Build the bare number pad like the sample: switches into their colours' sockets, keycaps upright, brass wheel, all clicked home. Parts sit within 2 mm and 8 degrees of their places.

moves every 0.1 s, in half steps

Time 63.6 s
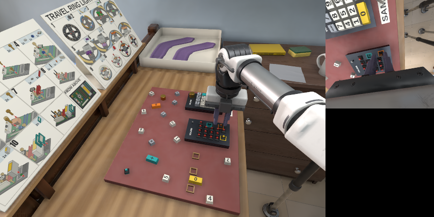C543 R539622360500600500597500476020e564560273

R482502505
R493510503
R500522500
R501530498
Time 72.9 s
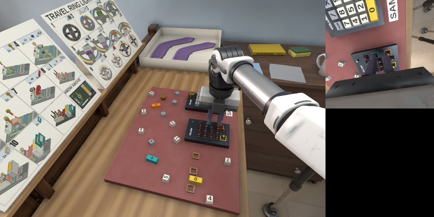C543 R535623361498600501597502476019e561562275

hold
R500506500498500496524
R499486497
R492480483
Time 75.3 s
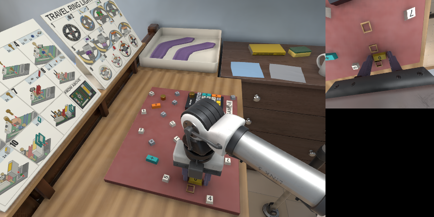C543 R514629313500600500596500473043e584574256

hold
R500500500500500500460
R500500500500500500460
R500500500500500500460
hold
R500500500500500500490
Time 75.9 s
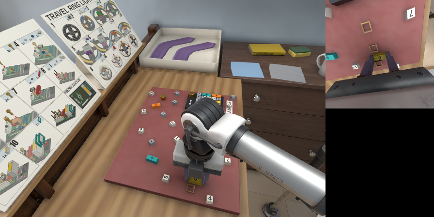C543 R515629314500600500596500473034e584574256

R498504499500500500490
R502498501500496500490
R508472513500478500490
R520444528500454500500
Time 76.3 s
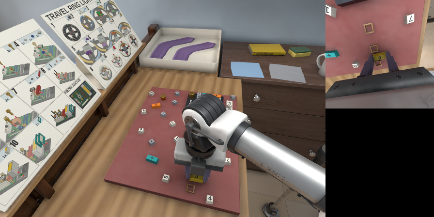C543 R516625315500600500599500483034e584573257

R538434552499424502500
R555442573500402500500
R563458583500396500500
R563472583500398500500
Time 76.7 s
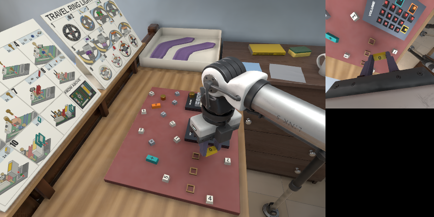C543 R527614330500600500588501547034e585559260

R562488580500402500500e487462523
R559502578502402501500e473496516
R551520568502408501500e463516512
R539538550501424498500e461530508
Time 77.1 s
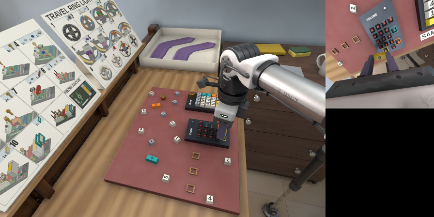C543 R537615343499600500547501588034e580555264

R525542531501448498500e466540501
R510526514500474500500e479530498
Re494510498
hold
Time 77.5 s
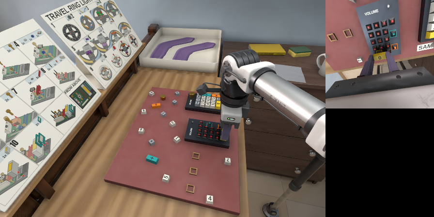C543 R540620347500600500525500597034e575560265

hold
R498504499
R498508499500498500500
R500514500
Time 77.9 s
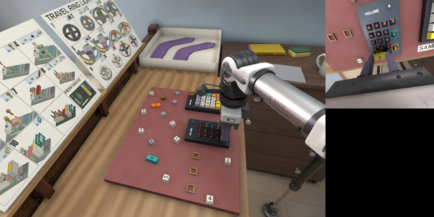C543 R540621347500600500524500597034e575561265

R500516500
hold
R500504500
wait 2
R500500500500500500510
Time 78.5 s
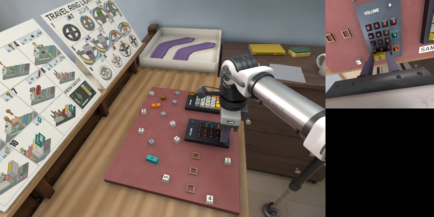C543 R540623347500600500524500597034e575561265

R500500500500500500509
hold
hold
hold
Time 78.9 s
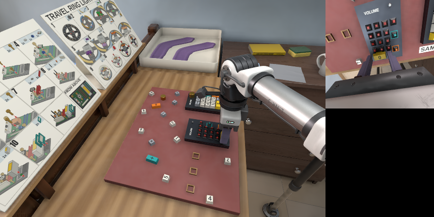C543 R540623347500600500524500597043e575561265

hold
R500496500
R501488498
R498484492
R496488478
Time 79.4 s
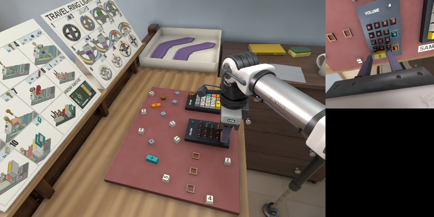C543 R540621346500600500524500597043e576561264

R493494471
R494500472
R496506481
R498508489
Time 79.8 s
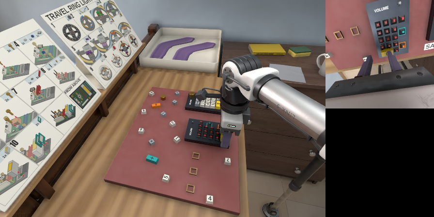C543 R539621341500600500524500597043e580562261

R499516497
R500530500
R500532500
R500532500
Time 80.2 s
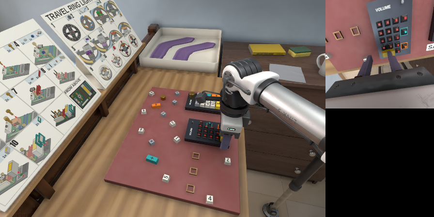C543 R538622341499600501524499597043e581563261

hold
hold
R500508500494502498481
R499486502
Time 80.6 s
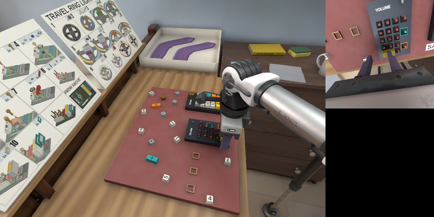C543 R538622341500600502524498597043e581564260

R496480507496512499500
R487482513497526501500
R473492526500552500500
R457496539500576500500
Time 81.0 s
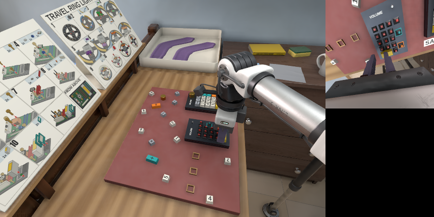C543 R536619343500600500542500591024e576563263

R442498555500592500500
R430498566500602500500
R421500575500606500500
R417502577502606501500
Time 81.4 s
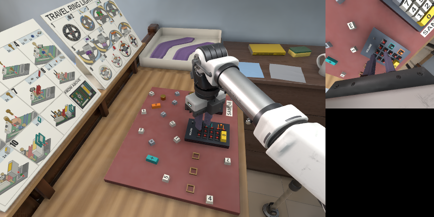C543 R522619356501600500591500542024e558569275

R416504579502606501500
R416504579500608500500
R415504580500608500500
R416506579502608501500
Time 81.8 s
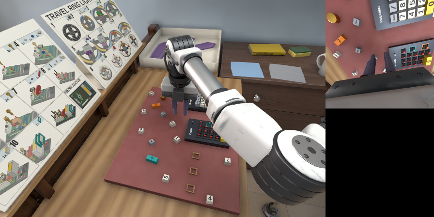C543 R505620372501600500595499468024e543574293

R418508575502606501500
R423508572501606503500
R435510562501600503500
R446510548501588503500
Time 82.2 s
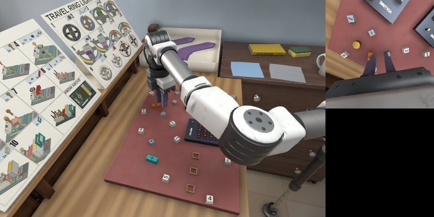C543 R490622387501600500549500413024e534577311

R463510530500566500500
R478510519500542500500
R490508508502520501500
R496504502
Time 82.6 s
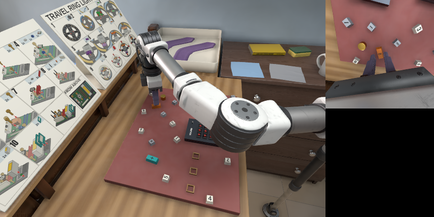C543 R484624392501600500517500401024e532579317

hold
hold
R501510498
R501520498
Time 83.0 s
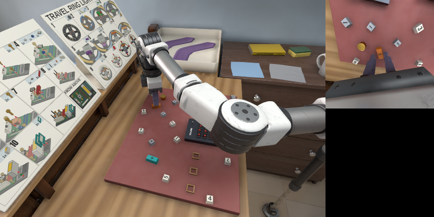C543 R484625392500600500516500401024e532579317

R501524498
R501522498
hold
R500506500
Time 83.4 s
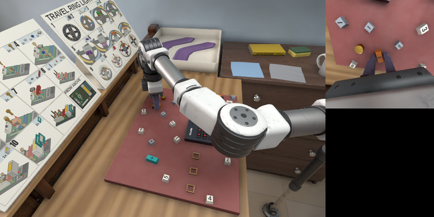C543 R484629391500600500517500401024e532581316

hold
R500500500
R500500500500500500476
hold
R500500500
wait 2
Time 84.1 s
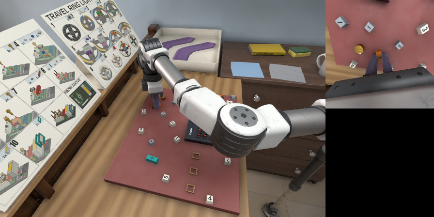C543 R484629391500600500517500401015e532581316

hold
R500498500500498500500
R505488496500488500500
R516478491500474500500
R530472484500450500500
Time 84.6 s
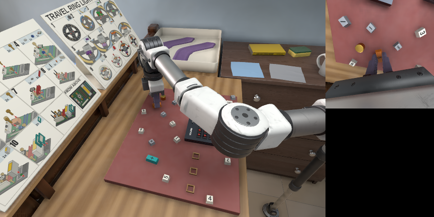C543 R486627391500600500525500403015e533580315

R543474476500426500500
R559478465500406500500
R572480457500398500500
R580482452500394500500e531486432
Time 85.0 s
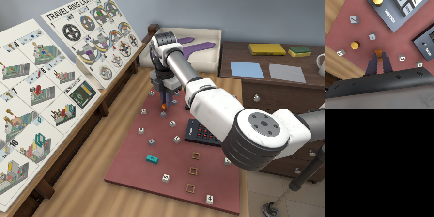C543 R497622384499600500576501435015e537576304

R585484451501392498500
R588488451501392498500
R589490449501392498500
R588492448499394497500
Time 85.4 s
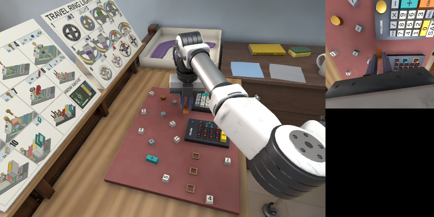C543 R515619374499600500600501505015e545571290

R587496450501394498500
R584498453500392500500
R580500455500392500500
R567502461499400497500
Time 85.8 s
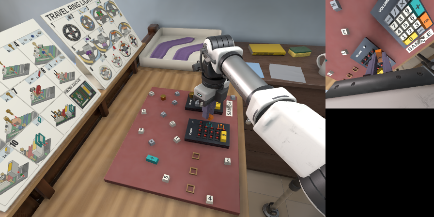C543 R530618365499600500576501565015e557564278

R553506468501412498500
R536508478500434500500
R522510488500458500500
R511506495500480500500
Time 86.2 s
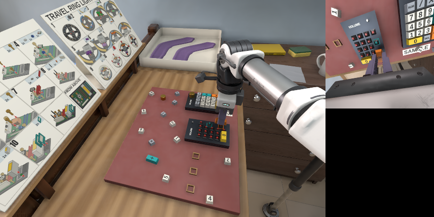C543 R540620359499600500527500596015e565559273

R504504498500492500500
R500500500
hold
hold
hold
